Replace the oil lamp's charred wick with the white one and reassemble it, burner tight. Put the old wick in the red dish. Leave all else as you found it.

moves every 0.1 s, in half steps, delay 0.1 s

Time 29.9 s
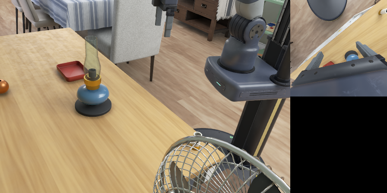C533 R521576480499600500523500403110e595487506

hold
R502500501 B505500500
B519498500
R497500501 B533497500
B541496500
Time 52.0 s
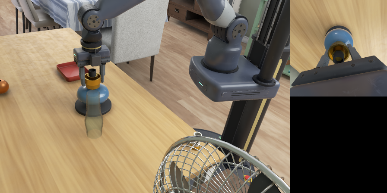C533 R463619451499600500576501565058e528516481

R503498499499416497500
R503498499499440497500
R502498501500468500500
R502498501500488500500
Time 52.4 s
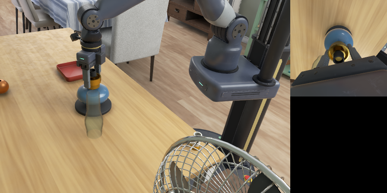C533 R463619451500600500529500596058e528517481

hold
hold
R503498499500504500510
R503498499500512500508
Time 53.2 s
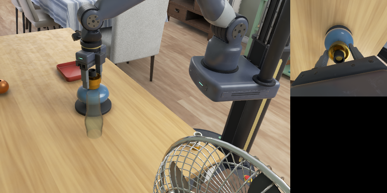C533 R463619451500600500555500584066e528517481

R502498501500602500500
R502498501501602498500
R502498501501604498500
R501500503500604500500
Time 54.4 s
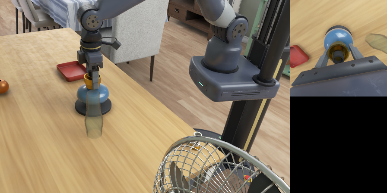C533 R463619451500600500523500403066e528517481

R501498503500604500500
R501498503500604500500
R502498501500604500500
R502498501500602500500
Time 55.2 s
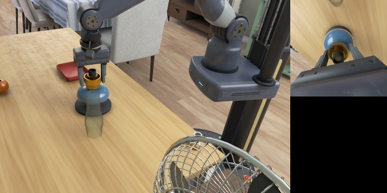C533 R463619451500600500403500476066e528517481

R501498503500588500500
R501498503500570500500
R502498501500544500500
R502498501500524500486
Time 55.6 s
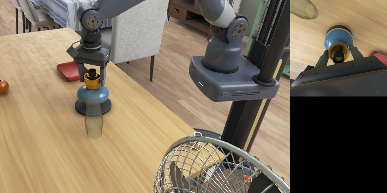C533 R463619451500600500406500535066e528517481

R502498501500506500500
R502498501499492502500
R502498501499472502500
R502498501500452500500
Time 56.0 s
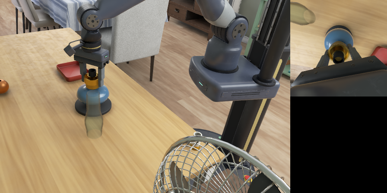C533 R463619451500600500407500536059e528517481

R502498501500426500492
R502498501500406500500
R502498501500398500500
R502498501497394501500
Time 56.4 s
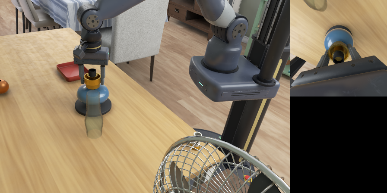C533 R463619451500600500403500477058e528517481

R502498501498394499500
R501498503500394500500
R501498503499394502500
R500498500499392502500
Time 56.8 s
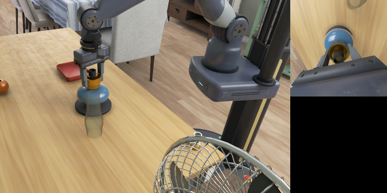C533 R463619451500600500449500414058e528517481

R500498500497392501500
R500498500498392499500
R500498500498394499500
R500498500497396501500
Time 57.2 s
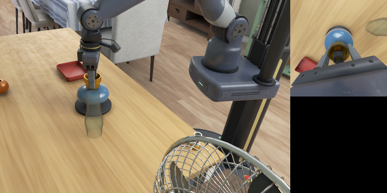C533 R463619451501600501527501404058e528517481

R500498500497396501500
R500498500498394499500
R500498500498394499500
R500498500498394499500
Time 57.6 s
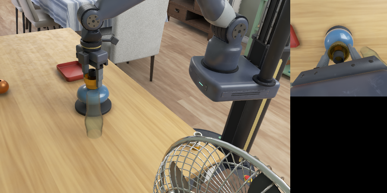C533 R463619451500600501588501452058e528517481

R500498500498394499500
R501498498498392499500
R503498499498394499500
R503498499498396499500
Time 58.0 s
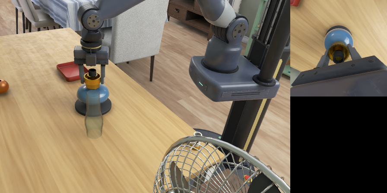C533 R463619451499600501595501531058e528516481

R502498501498394499500
R502498501498396499500
R502498501500416500500
R502498501500438500500
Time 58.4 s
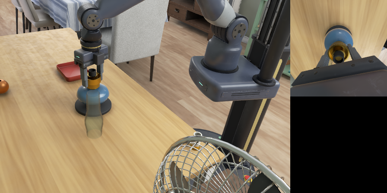C533 R463619451500600500547500588058e528516481

R502498501500466500500
hold
hold
R502498501500504500510
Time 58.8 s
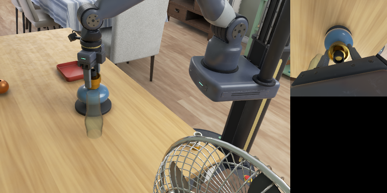C533 R463619451500600500527500596058e528517481

R502498501500512500508
R502498501500530500500
R502498501500552500500
R502498501500576500500
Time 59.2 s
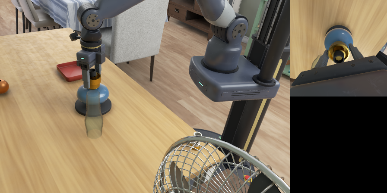C533 R463619451500600500543500590066e528517481

R502498501500594500500
R502500501500602500500
R501498503500604500500
R502498504501604498500
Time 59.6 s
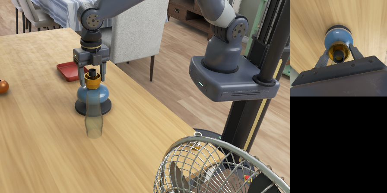C533 R463619451500600500591500541066e528517481

R502498501501602498500
R502500501502604501500
R502498501502604501500
R502496501500602500500
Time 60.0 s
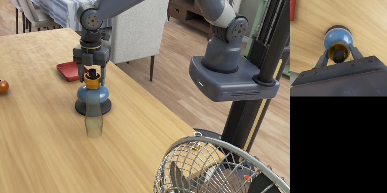C533 R463619451500600501594500465066e528517481

R502498501500604500500
R501498503500602500500
R501498503500602500500
R502498501500602500500
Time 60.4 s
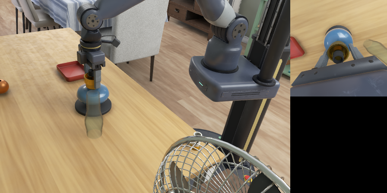C533 R463619451500600500541500409066e528517481

R503498502500602500500
R503498502500604500500
R502498501500604500500
R502498501500602500500
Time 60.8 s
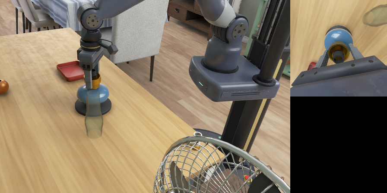C533 R463619451500600500465500406066e528517481

R501498503502602501500
R501498503502604501500
R502500501500602500500
R502500501500604500500
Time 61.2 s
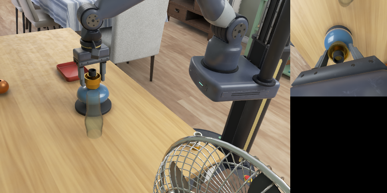C533 R463619451500600500409500458066e528517481

R502498501500602500500
R502498501500588500500
R502498501500568500500
R501498503500544500500
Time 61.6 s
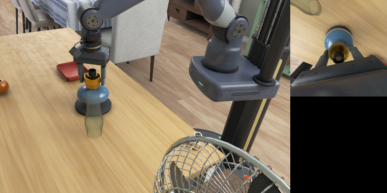C533 R463619451500600500404500526066e528517481

R501498503500522500486
R502498501500506500500
R502498501500492500500
R502498501499472502500
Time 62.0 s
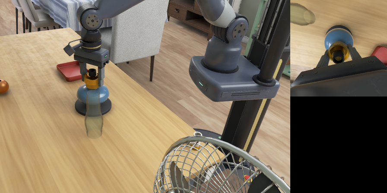C533 R463619451501600500408501540059e528517481

R502498501499452502500
R502498501500428500492
R502498501500406500500
R502498501500396500500
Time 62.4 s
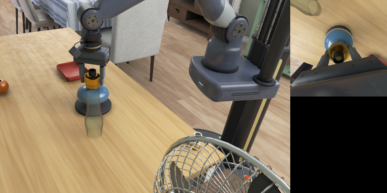C533 R463619451500600500400500497058e528517481

R502498501500394500500
R502498501498394499500
R502498501498392499500
R502498501498394499500
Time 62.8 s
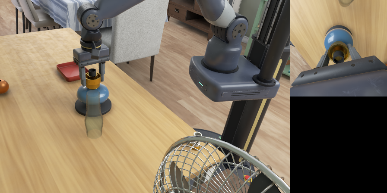C533 R463619451500600500433500426058e528517481

R502498501497394501500
R502498501497392501500
R500498500499394502500
R500498500497394501500
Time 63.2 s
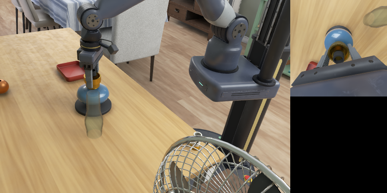C533 R463619451500600501517501401058e528517481

R500498500498394499500
R500498500498394499500
R500496500497396501500
R500496500497394501500
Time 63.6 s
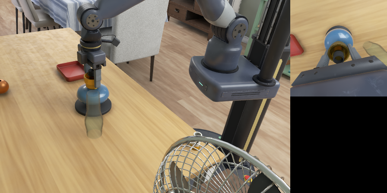C533 R463619451500600501577501436058e528517481

R502496501498394499500
R502496501498392499500
R502496501498394499500
R502494501498394499500
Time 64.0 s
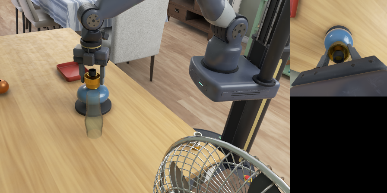C533 R463618451499600501599501511058e529516481

R502494501498394499500
R502494501498394499500
R502494501500396500500
R502494501500414500500
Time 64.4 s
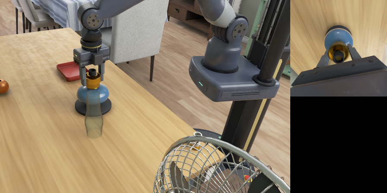C533 R463618451500600500561500579058e529516481

R502498501500440500500
R502500501500466500500
R502498501
hold
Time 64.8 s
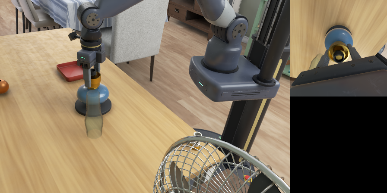C533 R463618451500600500527500596058e529516481

hold
R502482501
R502464501
R501446503
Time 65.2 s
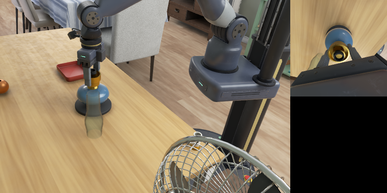C533 R463614451500600500527500596058e530515481

R501434503
R503434502
R512442500
R539454493
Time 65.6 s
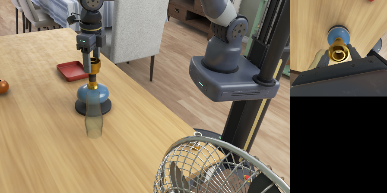C533 R463601451500600500527500596058e534510483

R569470486
R591496480
R600522478
R596548481
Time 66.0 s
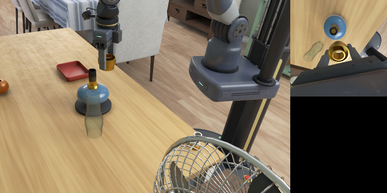C533 R481600446499600500527500596058e546502483

R584568485
R566584488
R553594490
R539602493
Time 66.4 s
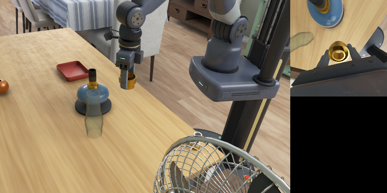C533 R496618443500600500527500596058e547502479

R527604498
R513590501
R506574501
R502546501
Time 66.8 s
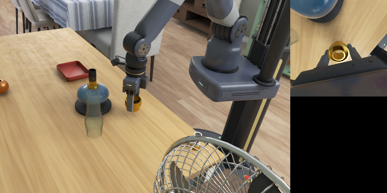C533 R500639442500600500527500596058e539511471

R502522501
R501506503
R501500503
hold
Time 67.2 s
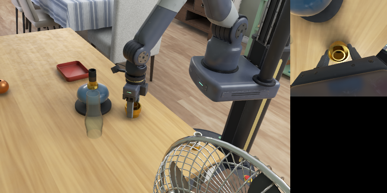C533 R500642442500600500527500596058e538513470

hold
R502498501500500500514
hold
hold
hold
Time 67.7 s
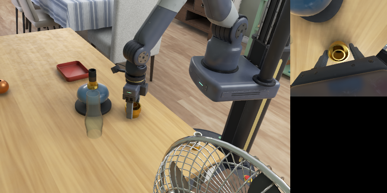C533 R500642442500600500527500596072e538513470

R501490503
R501476503
R499450502
R496420502
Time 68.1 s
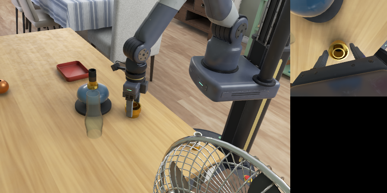C533 R500637442500600500527500596072e540510472

R482404506500500500472
R462404509
R441410513
R429418518
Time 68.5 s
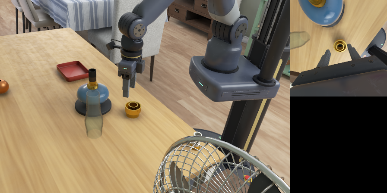C533 R492616444500600500527500596048e546503479

R419430521
R410438521
R410450521
R413464520
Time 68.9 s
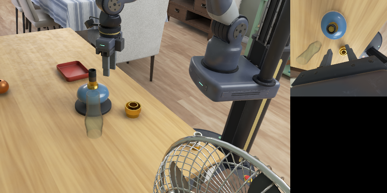C533 R473602448500600500527500596044e540506483

R431482517
R461502511
R484510507
R495508504
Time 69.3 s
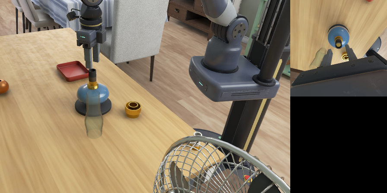C533 R463601451500600500527500596044e533511483

hold
hold
hold
R502510501
R501524503
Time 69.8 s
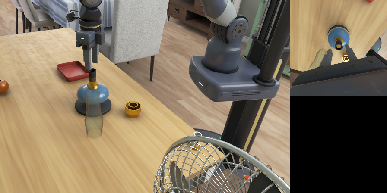C533 R462603451500600500527500596044e533511483

R501542503
R501550503
R502542501
R502522501
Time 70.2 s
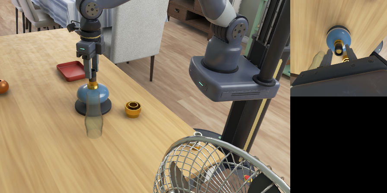C533 R462612451500600500527500596044e530514482

R503510502
hold
hold
R501496503498500499478
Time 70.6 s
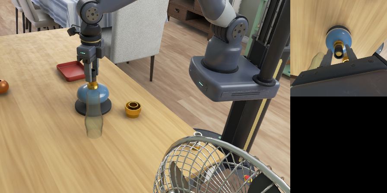C533 R462614451500600500527500596044e530515481

hold
hold
hold
hold
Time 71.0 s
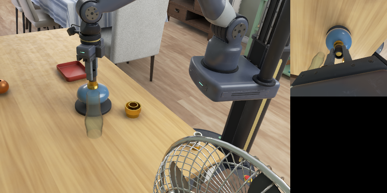C533 R462613451500600500527500596026e530515482

hold
R502484501
R502468501500504500500
R502452501499506502500
R502442501500506500500
R500442504500506500500
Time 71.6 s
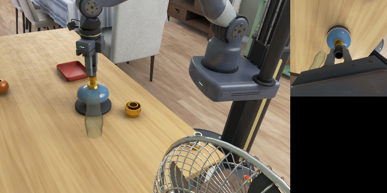C533 R462606451500600499530501595026e533512483

R494452513500506500500
R481472535500506500500
R469492559500506500500
R460512578500508500500
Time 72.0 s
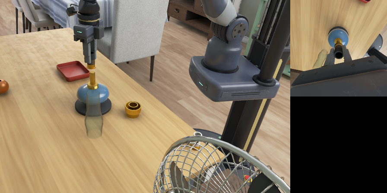C533 R459598456500600500534500594026e532511487

R454524587500508500500
R453534589500506500500
R454540587502506501500
R455542585501506503500
